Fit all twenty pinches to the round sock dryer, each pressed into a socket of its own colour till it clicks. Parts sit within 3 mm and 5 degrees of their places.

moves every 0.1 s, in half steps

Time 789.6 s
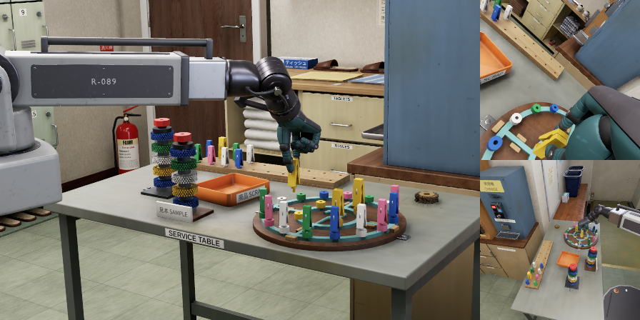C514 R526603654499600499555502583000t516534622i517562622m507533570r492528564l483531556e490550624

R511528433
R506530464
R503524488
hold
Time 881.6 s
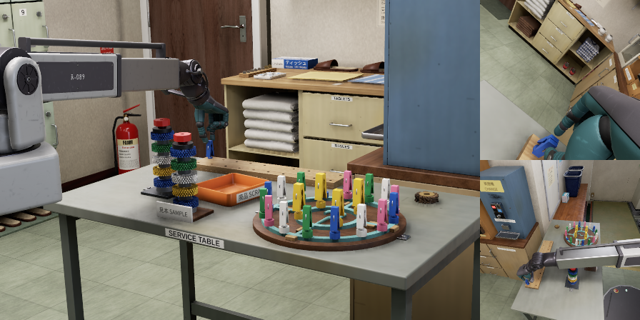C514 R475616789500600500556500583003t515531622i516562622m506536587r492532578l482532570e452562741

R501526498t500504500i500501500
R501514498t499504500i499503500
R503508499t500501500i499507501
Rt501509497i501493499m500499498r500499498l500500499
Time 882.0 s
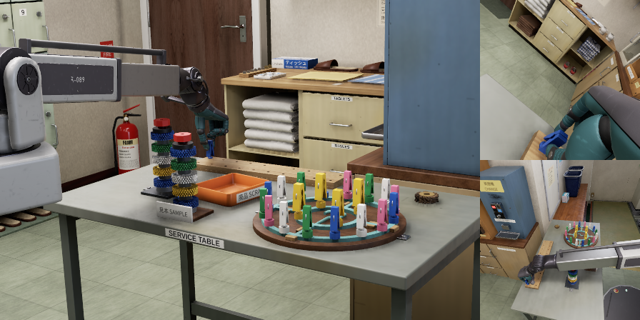C514 R475620789500600500556500583001t515534622i515565622m506536587r492532578l482532570e452566742

Rt503521490i503480494m500498496r500499496l501499496
Rt504530484i505468488m500498496
Rt504528485i505471489m500498496r500499496l502499496
R501498498t503525487i504474490m500498496r500499496l502500496
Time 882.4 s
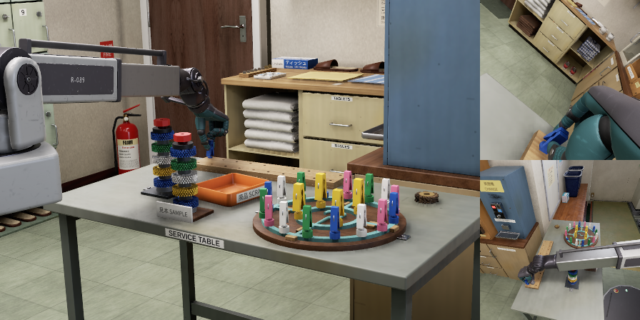C514 R475621789500600500556500583000t515538621i517563622m506534583r492531574l483531566e452566742

R501488498t503521491i502478493m500498496r500499496
R502474496t503518492i501481494m500499496r500499496l501499496
R509456489t504516493i499483495m500499496r500499496l500499496
R519442475t504514494i501485496m501499496r500499496
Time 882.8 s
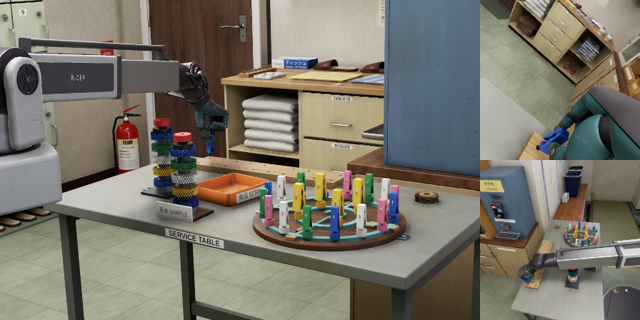C514 R476615788500600500556499583000t514538621i516563622m506533579r492530570l484531561e453561740

R534448449499500502500t504513495i502487497m501499496r500499496l500500497
R548460427t503512495i502487497m500499496r500499496
R558474414t502511496m500499496r500500496l500501498
R559482412i501488497m500500497r500500496
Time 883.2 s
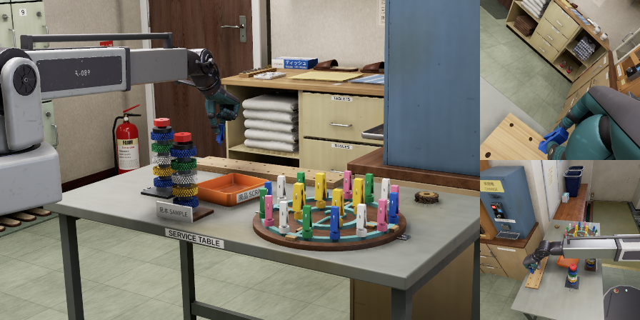C514 R485606774500600500556500583000t516537621i516563622m507532574r492528566l483531558e460553727

R559488412t501511496m500500497
R559492412i502489498
R560494412m500501498
R560496412m500501498
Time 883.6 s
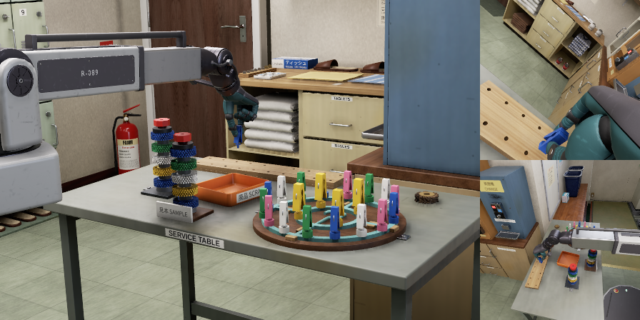C514 R497604755500600501556500583000t516537621i516563622m507532571r492529564l483531557e470552710

R561496411
R559498410
R559500412
R559502412
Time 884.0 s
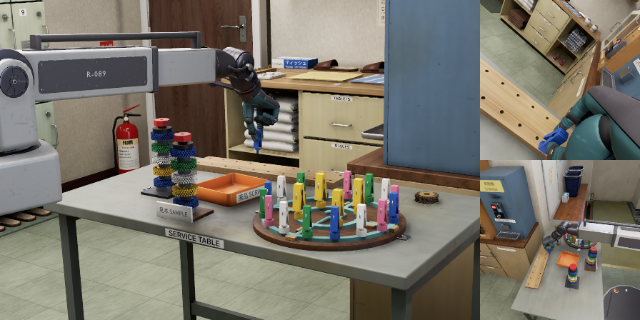C514 R510603736500600501556500583000t516537621i516563622m507533570r492529564l483531557e480551693

R561502411
R561502411
R559502412
R559502412
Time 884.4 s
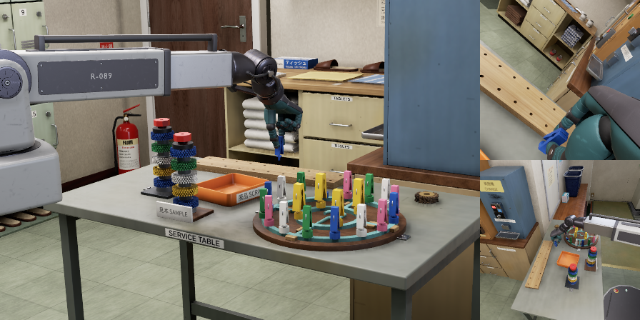C514 R523604716500600501556500583000t516537621i516563622m507533570r492529564l483531557e491551676

R559504412
R560508412
R560510414
R557512415
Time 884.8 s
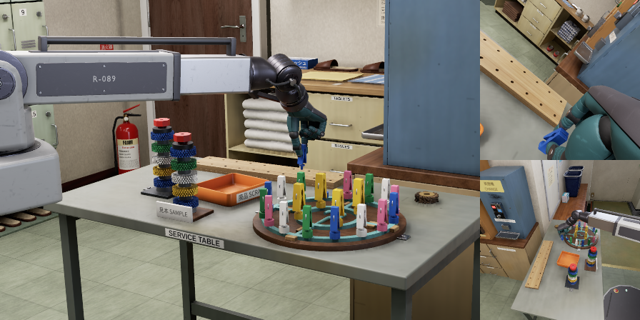C514 R535605697499600501556500583000t516537621i516563622m507533570r492529564l483531557e501553660

R553518420
R546524432
R528528458
R512526481
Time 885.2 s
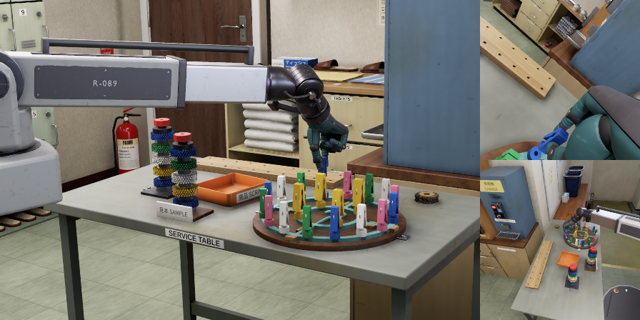C514 R545610683499600501556500583000t516537621i516563622m507533570r492529564l483531557e509557648

R504516495
hold
hold
hold
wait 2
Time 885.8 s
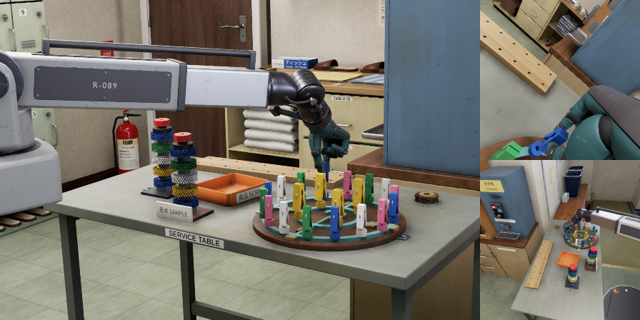C514 R545612682500600500556500583000t516537621i516563622m507533570r492529564l483531557e510559648

R501500503
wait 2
R500500500
hold
R500502500
R500506500504500495500
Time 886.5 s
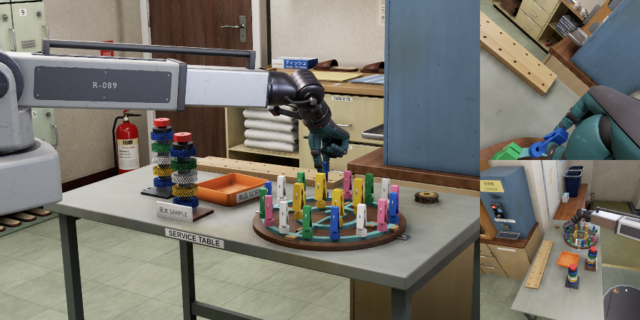C514 R545612682500600500556500583000t516537621i516563622m507533570r492529564l483531557e510559648

R499510497508500490500
R499512497
R500512500
R502512501
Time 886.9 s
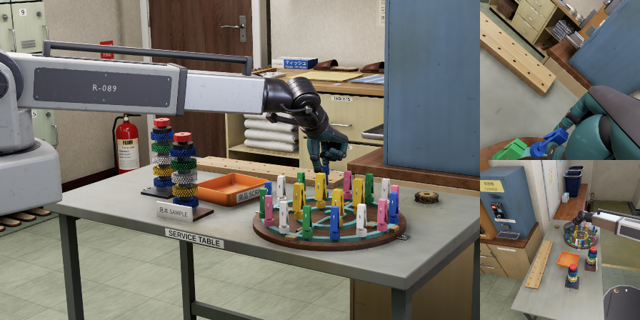C514 R545615682504600504556494583000t516537621i516563622m507533570r492529564l483531557e507562646

R500512500
hold
hold
hold
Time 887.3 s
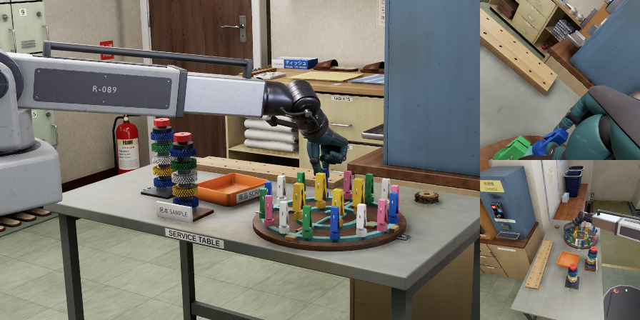C514 R545616682504600504556494583000t516537621i516563622m507533570r492529564l483531557e507563646

R502508501t502521490i503480493m500500502r499501499l501500502
R502516501t504533481i506466485
R500520500t505536478i507462482m500500501
R500528500i507462481l501500501
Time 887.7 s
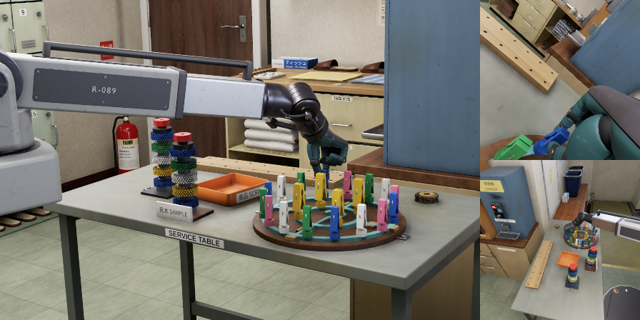C514 R544617682504600504556494583000t515538620i516563622m507533571r492529565l483531557e507564646

R502530501t506535478m500500499r500500498l501500500
R504528502i508461481
R504522502m500500499
R504514502
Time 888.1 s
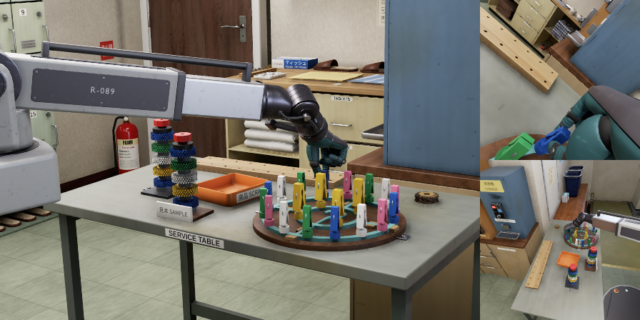C514 R544618682505600505556493582000t515539620i516563622m507533571r492529564l483531557e508565646

R502512501
R502514501
hold
hold
R502504501
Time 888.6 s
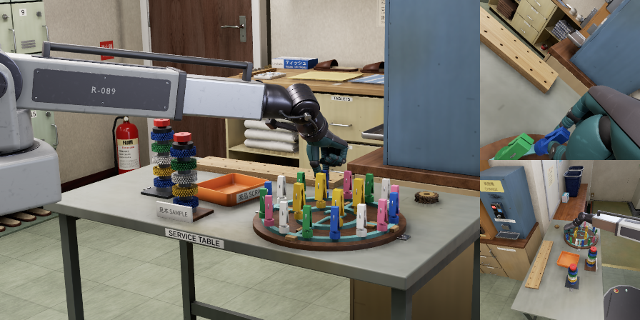C514 R544617682504600504556494583000t515539620i516563622m507533570r492529564l483531557e507565646

R502494501
R502494501
hold
hold
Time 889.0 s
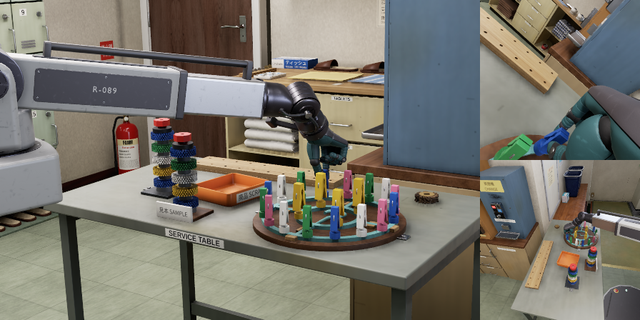C514 R545617682504600504556494583000t515538621i516562622m507533570r492529564l483531557e507564646

hold
R502502501t504528484i505470488
R502504501t501510496i501490497r500500499l501500500
Rt500499500i500501500r500500501l500500501
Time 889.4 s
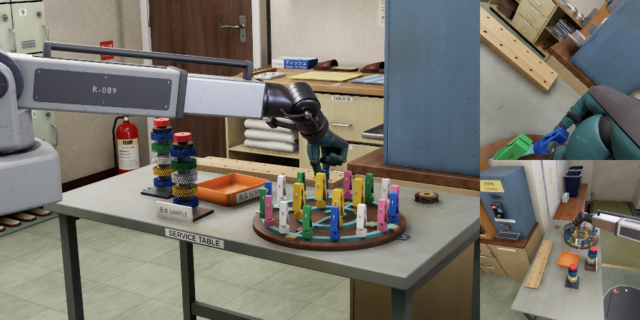C514 R545617682504600504556494583000t516537621i516563622m507533570r492529564l483531557e507564646

R502498501r499500500l500500501
R502488501i500501500r499500500l500500501
R500474500t500500499r500500499l500500499
R500450500t500499499i500502500
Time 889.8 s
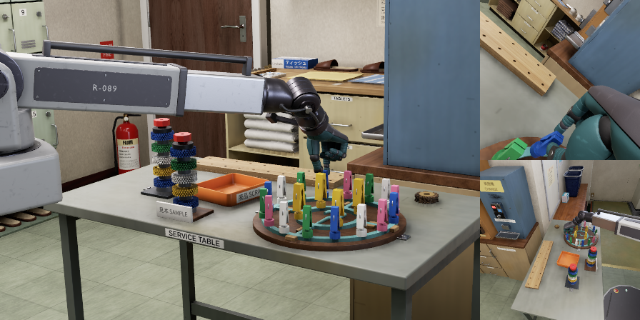C514 R544613682504600504556495583000t515536620i516564622m507533570r492529565l482531557e507561646

R502426501t500497500i500503500m500500501r501500500l501500501
R502410501t500490501i500509501m500502505r500500503l500500506
R498400499t500486502i499513501m500501510r499501510l500500509
R490400494t500484501i499515500m500500509l500501510
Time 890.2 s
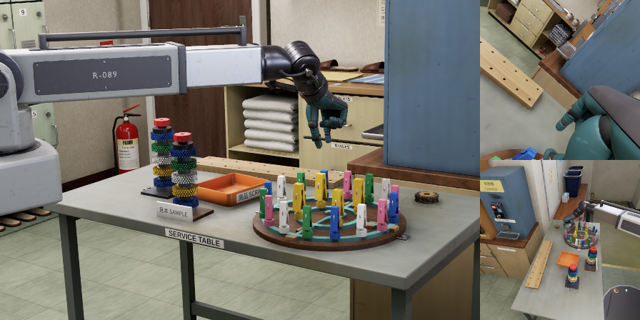C514 R544592682504600504556494583014t515526622i515575623m507534577r492529571l482531563e507546646

R478406486t500487501i500512500m499502509l500501505
R457424478i500506500r500502504l500502504
R443446470i500502500m499503505r500501503l500501502
R447474471i500499500l500501502
